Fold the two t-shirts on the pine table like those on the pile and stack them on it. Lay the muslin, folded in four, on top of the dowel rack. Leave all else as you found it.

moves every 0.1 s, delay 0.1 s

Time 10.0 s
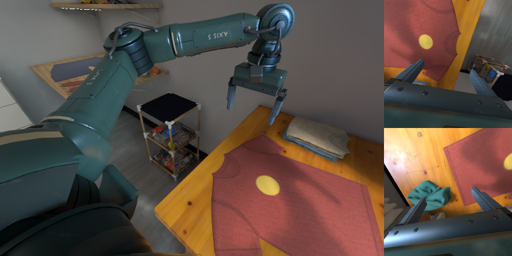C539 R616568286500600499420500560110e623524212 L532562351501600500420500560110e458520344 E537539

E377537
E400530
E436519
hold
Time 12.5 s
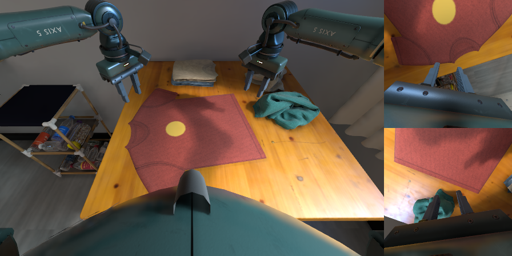C550 R551587365500600499433501574040e596528305 L450584356500600500447500415040e398526302 E500550

R494515511500515500500 L497517506500481500500e501508502
R494514511501515500500 L497517505500481500500
R494514511501515500500 L498517505500481500500
R494514512500516500500 L498517505500481500500
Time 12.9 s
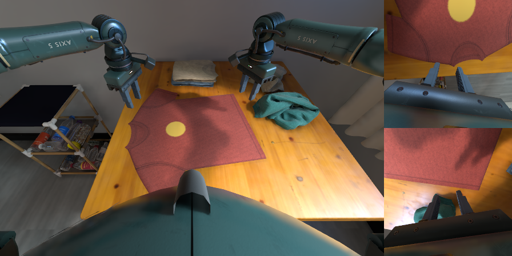C550 R549594370500600500452500588040e591532308 L448592359500600500474500403040e398529303 E500550

R494515512500516500500 L497517505500481500500
R494515511500515500500 L498517505500481500500
R494514511500515500500 L498516505500482500500
R495514511500515500500 L498515505500483500500
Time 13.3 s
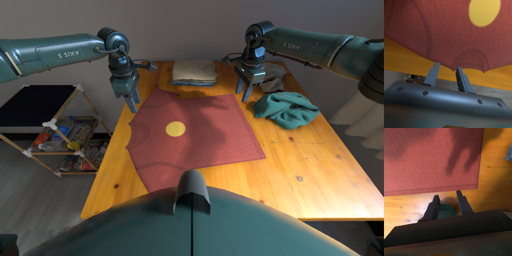C550 R546600375500600499474501596040e584535311 L447599361500600500503500400040e400533304 E500550

R497509507501509500500 L498510503500489500500
hold
L500500500
hold
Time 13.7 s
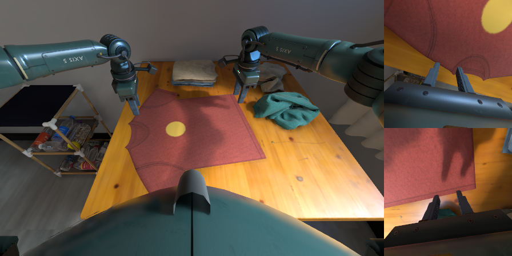C550 R545603377500600500484500599040e580537312 L447603362500600500516500401040e400535304 E500550

R500501500 L500502500
R500509500 L500508500
R500517500 L500516500
R500521500 L500521500
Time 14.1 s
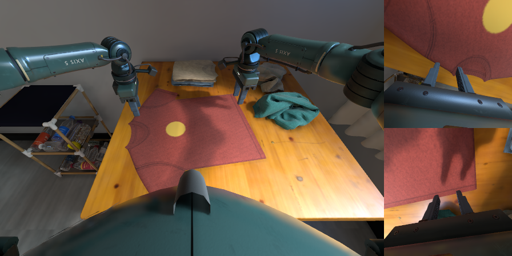C550 R545605377500600500484500599040e580538312 L447605362500600500515500401040e400536304 E500550

R500519500 L500520500
R499512500 L501512500
hold
R500500500 L500500499
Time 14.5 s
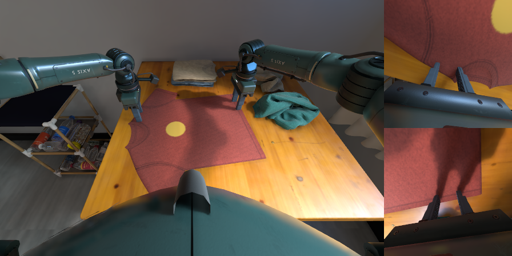C550 R545612377500600500484500599040e579542312 L447612362500600500515500401040e401539305 E500550

hold
hold
R500501500 L500501500
R500503500 L500502500
L500502501
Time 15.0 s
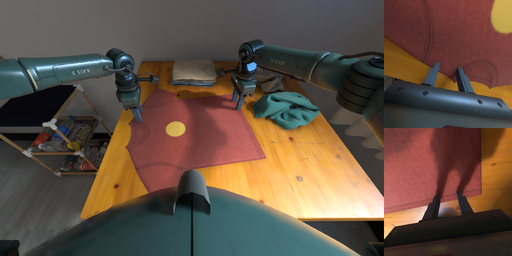C550 R545612377500600500484500599040e579542312 L447612362500600500515500401040e401539305 E500550

hold
hold
hold
R500502500 L500502500
R500503500 L500503500
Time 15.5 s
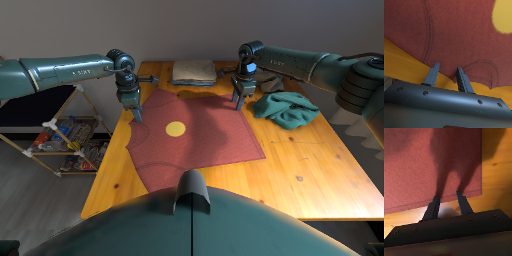C550 R545613377500600500484500599040e579542312 L447613362500600500515500401040e401540305 E500550

hold
hold
R500502500499501500494 L500502500500500500494
hold
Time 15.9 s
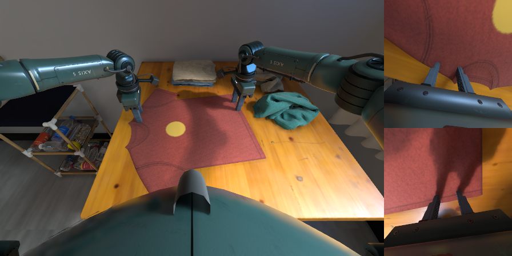C550 R545613378500600500484500599040e579543313 L447613362500600500515500401040e401540305 E500550

R500502500500500500494
L500502500500500500494
R500502500500500500494
L500502500500500500494
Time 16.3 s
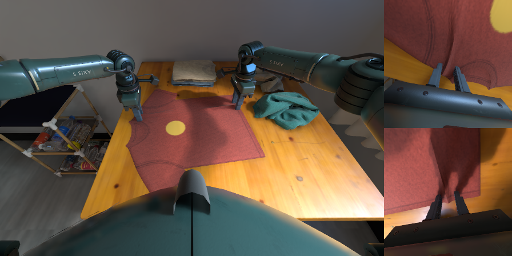C550 R545613378500600500485500599026e579543313 L447613362500600500515500401029e401540305 E500550

R500502500500500500494
L500502499500500501494
R501502500500500500494
L499502500499500500494
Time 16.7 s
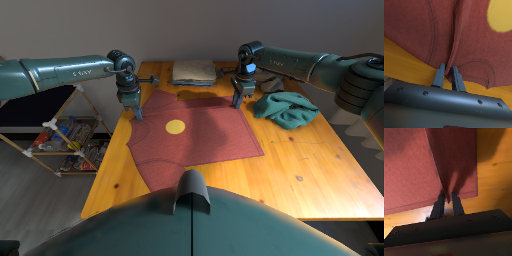C550 R545613378500600500485500599014e579543313 L447613362500600501515501401017e401540305 E500550

R501502500500500500496
L500503500500500500497
R500502500500500500497
L500502500500500500497
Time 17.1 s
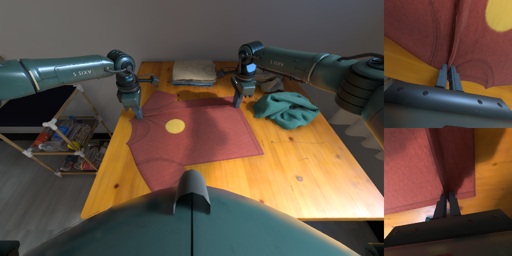C550 R545613378500600500485500599005e579543313 L447613362500600500515500401008e401540305 E500550

R500502500499500500497
hold
hold
R500502500500500500504 L499502499500499500497
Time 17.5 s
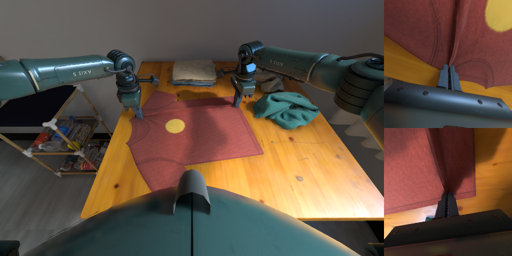C550 R545613378500600500485500599003e579543313 L447613362500600500515500401004e401540305 E500550

hold
L500503500
L500503500499500500504
hold
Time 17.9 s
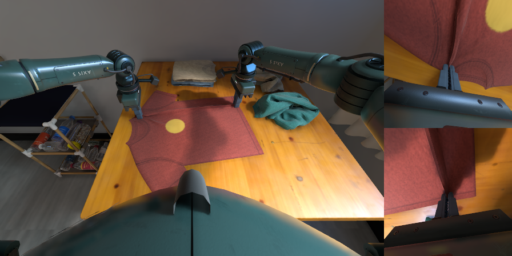C550 R545613378500600500485500599003e579543313 L447613362500600500516500401003e401540305 E500550

hold
R500488500502500500500 L498488501503501500500
R499474500505501500500 L497474503505502501500
R499465499506502501500 L497466504506502501500
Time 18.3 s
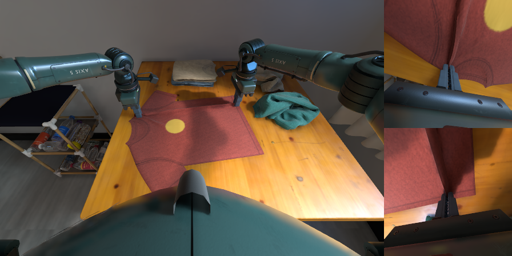C550 R545609377500600502485498599003e580541312 L446609362500600503515503401003e400539304 E500550

R499465499506502501500e514479495 L498466504506501500500e493482495
R498466500506501500500e511478495 L497466505506501500500e493482494
R498466500506501500500 L497466505506502500500e494482494
R499467501506502500500 L497467506506502500500e496486496
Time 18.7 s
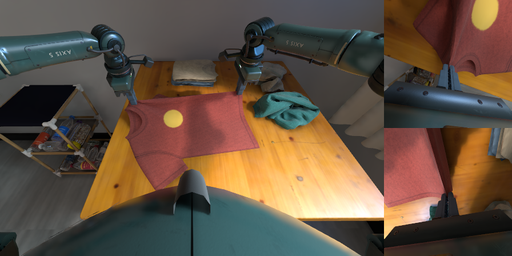C550 R544594377500599512487488599003e586532310 L445594364500599512513512401003e397531302 E500550

R498468503506502500500 L497468508506501500500e497486496
R497467505506502500500 L497467511507501501500e498486496
R498468505507501500500 L497468512508502501500
R498468507508501501500 L497468513508502501500
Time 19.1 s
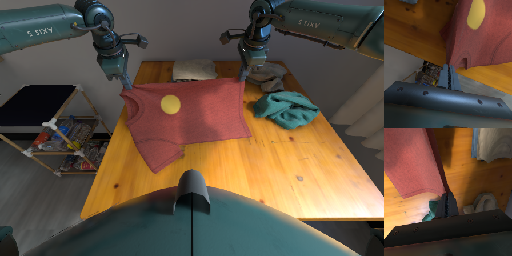C550 R543580379500598521490479597003e589525308 L444580368500598521510521403003e395525300 E500550

R497468508508502501500 L497469514508502501500
R497469508508502501500 L497469515508502500500
R497469508508502500500 L497469515508501500500
R498468509508502500500 L497468515508501501500
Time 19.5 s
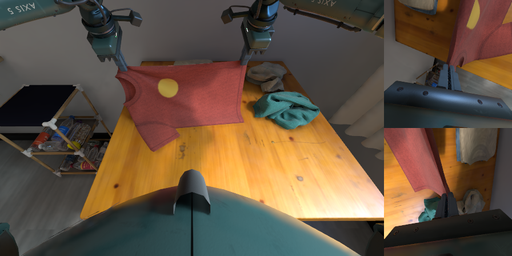C550 R542566382499595532493468594003e589520306 L443566374500595533507532406003e395520298 E500550

R498468509508501501500 L497468515508502501500
R498468508509501501500 L497468515509502501500
R498468508509502500500 L497469515509502501500
R497468508509502500500 L498468515509502501500
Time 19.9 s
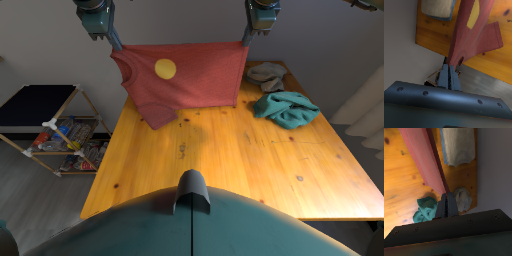C550 R541552386500590544495456590003e589514305 L441552381499590544504544410003e396516298 E500550

R498468509509502501500 L498468514508501500500
R499468509509501501500 L498468514509501500500
R499468508510501501500 L498468515510501501500
R499467508510501501500e499486495 L499468515511501501500
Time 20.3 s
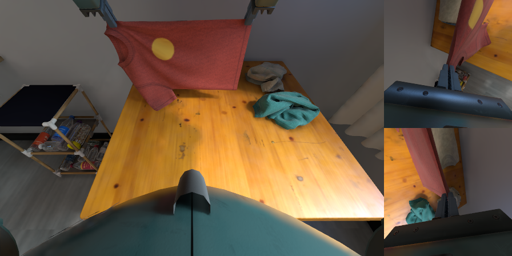C550 R540538390500583555498445583003e588510304 L441538387500583555502555417003e398512298 E500550

R500469508510502501500 L499469514510501501500
R500481505 L499481508506501501500
R500494502502500500500
L500500501
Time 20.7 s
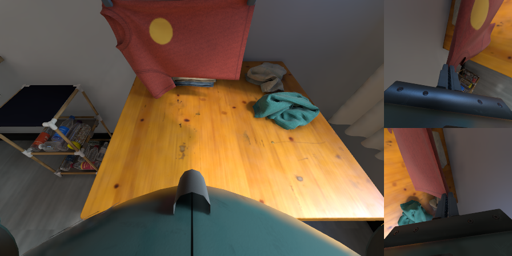C550 R540528392500577564500436577003e587505302 L440528392500577564500564423003e399509298 E500550

hold
hold
hold
hold
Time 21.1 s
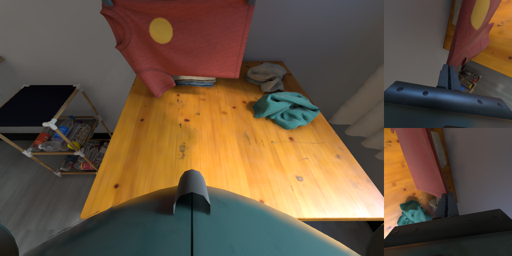C550 R540528392500577564500436577003e587505302 L440528392500577564500564423003e399509298 E500550

hold
hold
hold
hold
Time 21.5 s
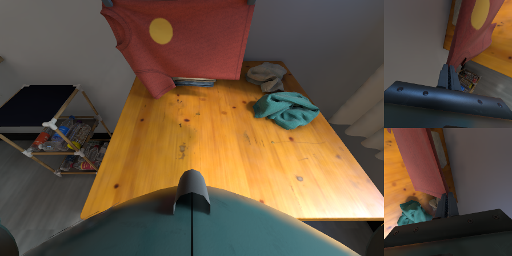C550 R540528392500577564500436577003e587505302 L440528392500577564500564423003e399509298 E500550

hold
hold
hold
hold
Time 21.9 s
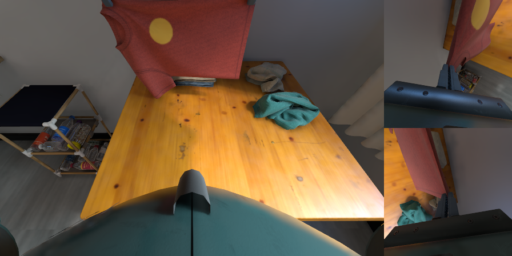C550 R540528392500577564500436577003e588505302 L440528392500577564500564423003e399509298 E500550

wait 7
R500509488 L500508489
R500517477 L500516477e481504487
R500520473 L499520472e478505484
R500521474 L499521473
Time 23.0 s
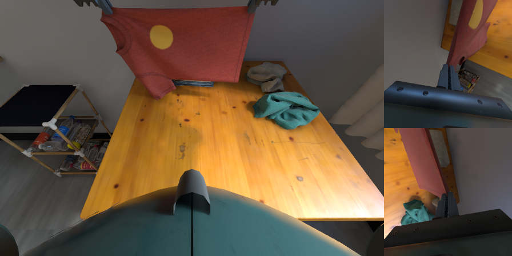C550 R540533386500576565500435576003e592506300 L440533385500576565500565424003e395510295 E500550

R500525473498500500500 L500525473498500500500
R500527472496500500500 L500528472496500500500
R500528471495500500500 L500528472495500500500
R500528472495500500500 L499528472496500500500
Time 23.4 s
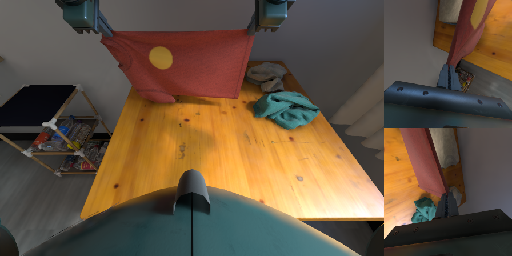C550 R540544374500579562500438579003e599509297 L440544373500579562500562421003e387514289 E500550

R501528472496500500500 L500528472496500500500
R500529471496500500500 L500528471496500500500
R500528472496500500500e509505494 L500527472496500500500
R500528472496500500500 L499528472496500500500
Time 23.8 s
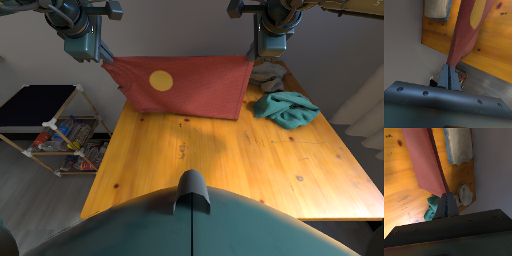C550 R540556361499582557500443582003e605513294 L440556361500582557500557418003e382518284 E500550

R500528472496500500500 L499528472496500500500
R500529472496500500500 L500528472496500500500e492506490
R501528471496500500500 L500528471496500500500
R500527472496500500500 L500527471496500500500
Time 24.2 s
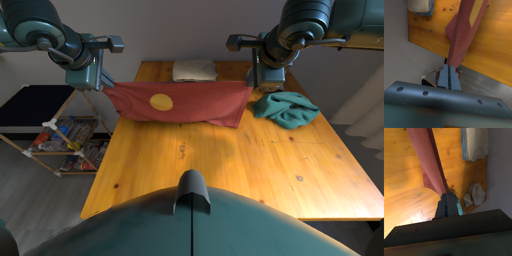C550 R540568349499585552500448585003e609517292 L440568349500585552500552415003e377522280 E500550

R500526473495500500500 L500526473495500501500
R500525474494501499500 L500525475494500501500
R501524475494501499500 L500524475494500500500
R500524475494500500500 L499524475494500500500
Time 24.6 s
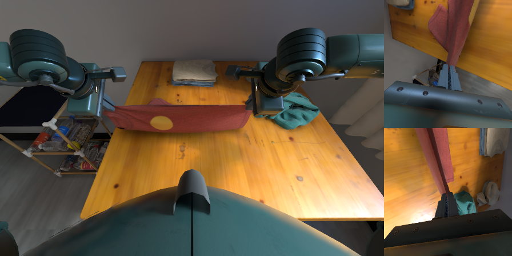C550 R540579337500589546500454589003e611521291 L440580337500589546500546411003e375526277 E500550

R500524475494500500500e504507499 L500523474494500500500
R500524474494500500500e501505500 L500523474494499500500
R500523474494500500500 L500524474494500500500
R500524475493500500500 L500524475494500500500
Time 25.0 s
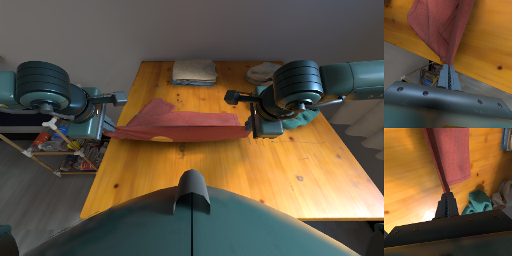C550 R540590326500592538500462592003e612524291 L441590326500592538501538408003e373529274 E500550

R500524475493500500500 L500524475493500500500
R500524475494500500500 L500523475493500500500e499504498
R500522476494500500500 L500521476494500500500
R500519478494500500500 L500518478494500500500
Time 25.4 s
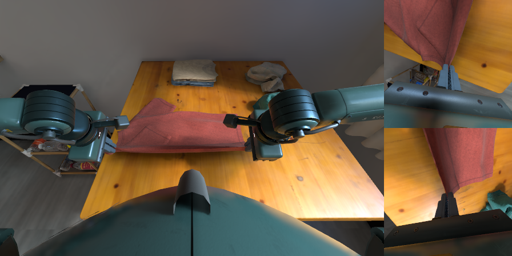C550 R540600315500596529500471596003e612528291 L441600315500596529501529404003e372532272 E500550

R500516480494500500500 L500516480494500500500
R500513482495500500500 L500514482495500500500
R500512482495500500500 L500512482495500500500
R500511483495500500500 L500511483495500500500
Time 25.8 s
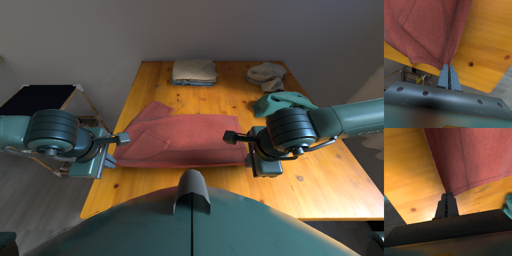C550 R540607306500598522500478598003e612532292 L441607306500598521501521402003e371535272 E500550

R500507490496500500500 L500507490496500500500
L500502497
R500500500
hold
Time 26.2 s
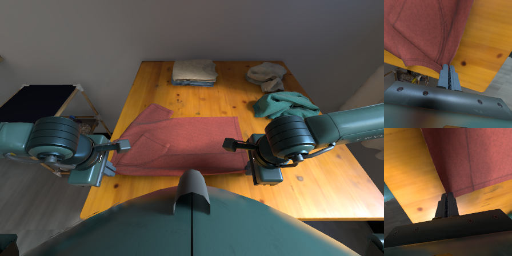C550 R540609303500599517500483599003e612534292 L441609302500599517501517401003e371536271 E500550

hold
hold
R500500500500500500526 L500500500500500500527
hold
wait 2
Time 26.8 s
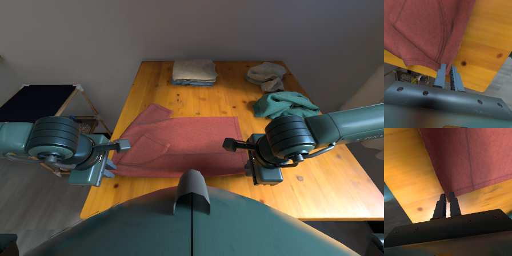C550 R540609303500599517500483599014e612534292 L441609302500598517501517402017e371536271 E500550

hold
hold
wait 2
R500489501497500500500e501488499 L500489501497500500500
R501478502494500500500 L499478501494500500500
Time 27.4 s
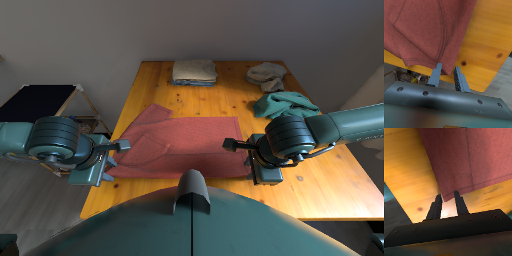C550 R540609303500599517500483599029e612534292 L441609302500599517501517401030e371536271 E500550

R501474503494500500500 L499475504494500500500
R501476505494499500500 L500477507494501500500
R502480511496495500500 L501480512495505501500
R503483516497490499500 L500483518497510501500
